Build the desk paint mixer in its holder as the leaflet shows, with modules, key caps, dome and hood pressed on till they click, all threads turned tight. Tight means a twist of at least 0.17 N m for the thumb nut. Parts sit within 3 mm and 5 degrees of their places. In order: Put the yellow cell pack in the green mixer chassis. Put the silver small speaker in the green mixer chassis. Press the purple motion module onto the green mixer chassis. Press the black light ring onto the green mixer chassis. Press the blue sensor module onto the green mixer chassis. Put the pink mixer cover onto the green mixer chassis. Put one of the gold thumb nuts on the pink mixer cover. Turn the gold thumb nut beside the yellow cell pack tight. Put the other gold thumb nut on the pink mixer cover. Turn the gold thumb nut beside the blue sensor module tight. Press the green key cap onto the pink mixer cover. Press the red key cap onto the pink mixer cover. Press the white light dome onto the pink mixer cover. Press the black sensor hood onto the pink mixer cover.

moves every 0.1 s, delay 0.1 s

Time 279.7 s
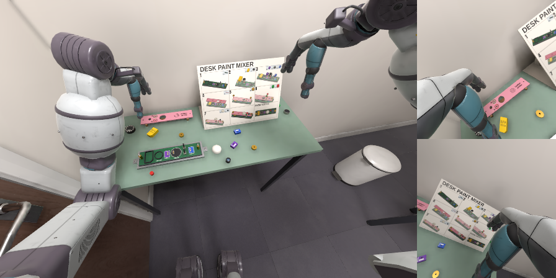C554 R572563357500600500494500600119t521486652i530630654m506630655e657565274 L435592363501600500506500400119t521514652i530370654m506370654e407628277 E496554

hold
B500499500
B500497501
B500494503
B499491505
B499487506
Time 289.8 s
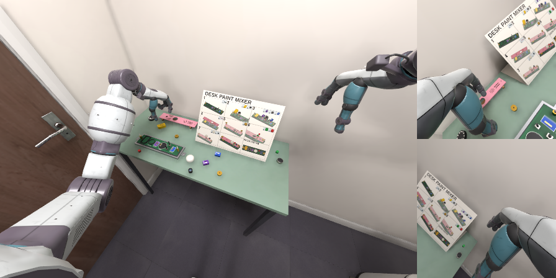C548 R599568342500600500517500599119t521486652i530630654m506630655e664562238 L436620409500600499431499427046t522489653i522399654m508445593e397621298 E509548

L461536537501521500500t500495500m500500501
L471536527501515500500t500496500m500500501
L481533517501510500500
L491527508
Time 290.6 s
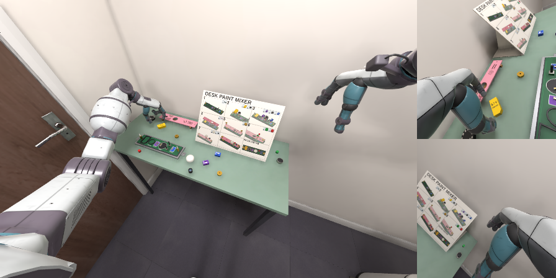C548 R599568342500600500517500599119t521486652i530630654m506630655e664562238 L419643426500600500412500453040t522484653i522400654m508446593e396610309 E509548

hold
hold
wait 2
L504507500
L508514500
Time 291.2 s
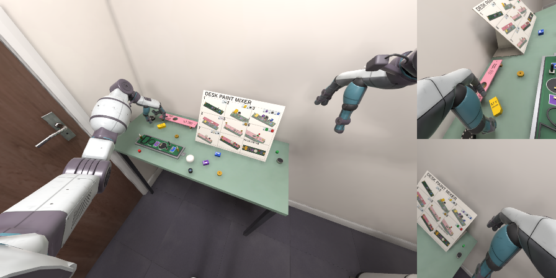C548 R599568342500600500517500599119t521486652i530630654m506630655e664562238 L419643426500600500412500453040t522484653i522400654m508446593e396610309 E509548

L511522500500501500500
L510524501
L507522501500501500500
L503516501
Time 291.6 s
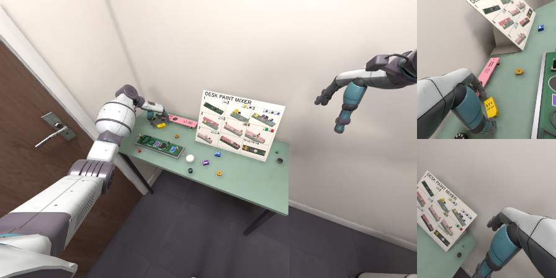C548 R599568342500600500517500599119t521486652i530630654m506630655e664562238 L423652426500600500411500454040t522484653i522400654m508446593e399612308 E509548

hold
hold
L500500499
hold
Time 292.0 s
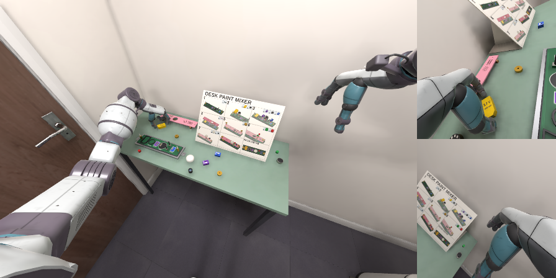C548 R599568342500600500517500599119t521486652i530630654m506630655e664562238 L423654426500600500411500454040t522484653i522400654m508446593e400613308 E509548

hold
hold
L500502501
L500503500
L500503500
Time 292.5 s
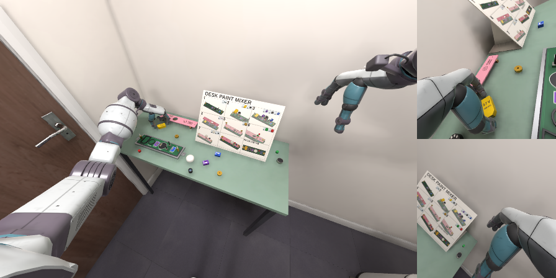C548 R599568342500600500517500599119t521486652i530630654m506630655e664562238 L423655426500600500411500454040t522484653i522400654m508446593e400613308 E509548

L500500500
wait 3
Li499500500
hold
hold
L499499500
L499498499500501500500i500501500
Lt500496500i501504500
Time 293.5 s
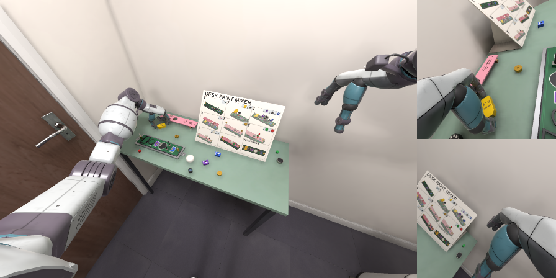C548 R599568342500600500517500599119t521486652i530630654m506630655e664562238 L423655426500600500411500454040t522484653i521400654m508446593e400613308 E509548

Lt500493500i501508500
Lt500490500i501510500
Lt500499500i500501500
Lt500495499i500505499m500500498
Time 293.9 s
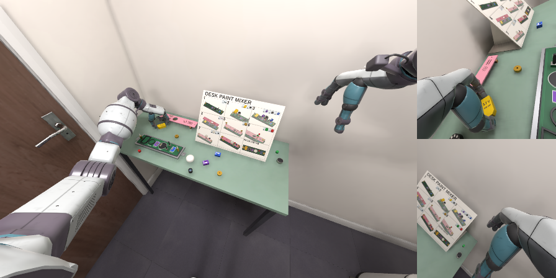C548 R599568342500600500517500599119t521486652i530630654m506630655e664562238 L423655426500600500411500455031t522478653i522407654m508446593e400613308 E509548

Lt500489498i501511498m500501496
Lt501483497i502517497
Lm500500496
L500495500t501483497i502517497m500500496
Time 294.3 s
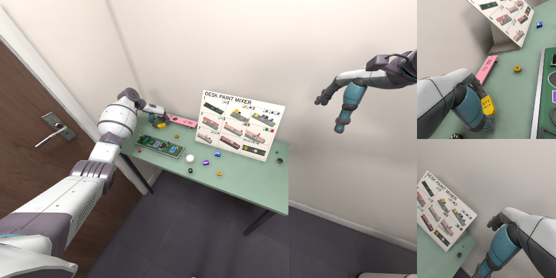C548 R599568342500600500517500599119t521486652i530630654m506630655e664562238 L423655426500600500411500455028t521476653i522408654m508446590e400613308 E509548

L500488501500499500500m500500496
L500474501m500500496
L500462499500499500500m500500496
L496455491500494500500
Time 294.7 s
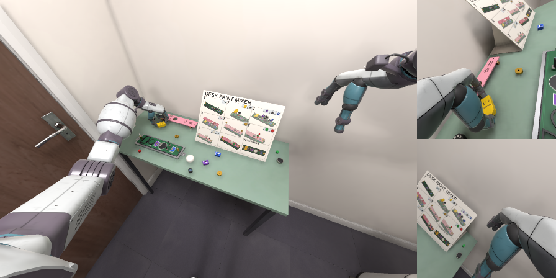C548 R599568342500600500517500599119t521486652i530630654m506630655e664562238 L423650426500600500411500454028t521476653i522409654m508446585e399612308 E509548

L490457479500487500500m500500496
L483470464500478500500
L478484453500471500500
L476497447499468500500t502483497m500498498e477535439
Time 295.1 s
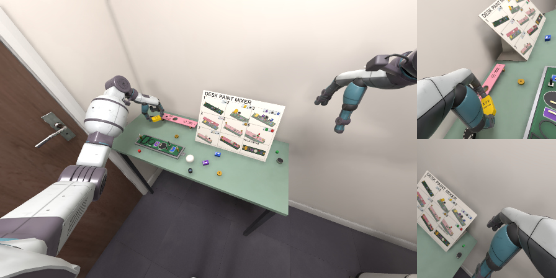C548 R599568342500600500517500599119t521486652i530630654m506630655e664562237 L419634419499600501420500440028t521476653i522409654m508446580e391615301 E509548

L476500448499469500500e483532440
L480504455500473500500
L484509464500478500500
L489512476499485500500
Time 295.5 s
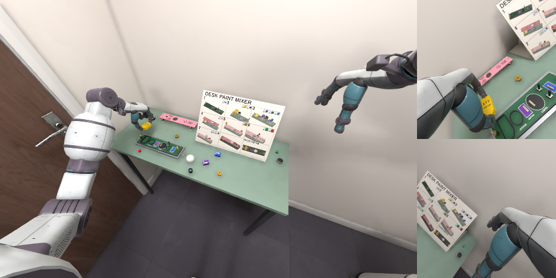C548 R599568342500600500517500599119t521486652i530630654m506630655e664562238 L410633399499600500451500413029t522476653i522409654m508444578e384627278 E509548

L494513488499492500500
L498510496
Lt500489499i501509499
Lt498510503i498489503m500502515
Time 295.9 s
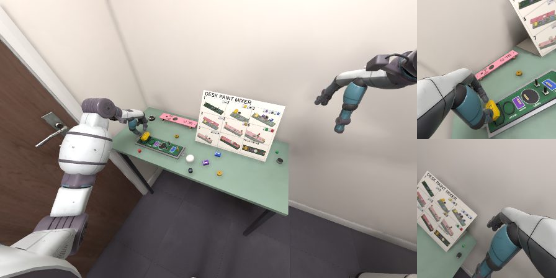C548 R599568342500600500517500599119t521486652i530630654m506630655e664562238 L407637392500600500464500407006t523461650i524424651m508444578e384632269 E509548

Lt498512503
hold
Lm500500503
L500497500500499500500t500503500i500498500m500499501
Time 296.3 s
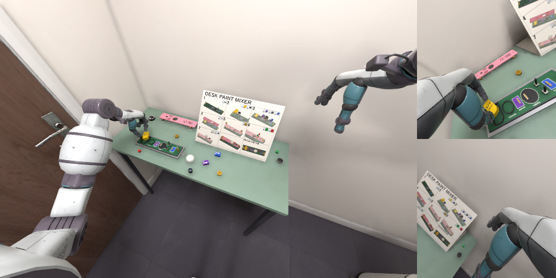C548 R599568342500600500517500599119t521486652i530630654m506630655e664562238 L407637392499600500464499407019t521469653i522414654m509446592e384632269 E509548

L500491501500497500500t500505500i499495500
L500487502500492500500t500508500i499492500m500499500
L500488505500483500500t500511500i499490500
L500494506501476500500t500511500i499489500
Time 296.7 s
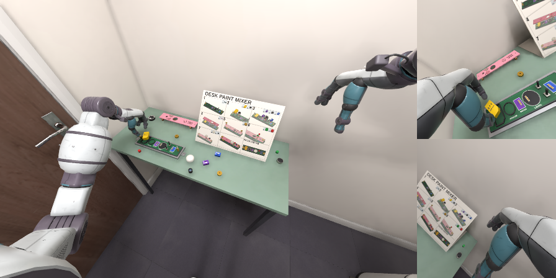C548 R599568342500600500517500599119t521486652i530630654m506630655e664562238 L407635392499600500468500405027t521475653i522409654m509446593e384631270 E509548

L500501508501473500500i500493500
L500510507501475500500i500496500
L500520505500481500500
L500524502500488501500
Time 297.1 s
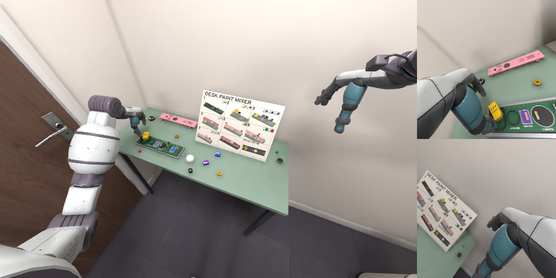C548 R599568342500600500517500599119t521486652i530630654m506630655e664562238 L407634395501600500502500400042t521485653i521399654m509445593e391635271 E509548

L500520501
L500512501
hold
L500502499500500500500
